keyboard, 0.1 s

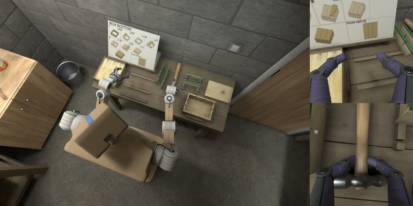R 134 1359 576, 13 89 44, 96 0 -29, 17, tips 0 -17 145, 0 17 146. L -242 1184 647, 39 57 72, 88 0 -47, 59, tips 0 38 146, 0 -38 146. Base. Camera 1385, -1 95 31, 100 1 0

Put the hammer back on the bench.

R> a2 f2 w1 x15
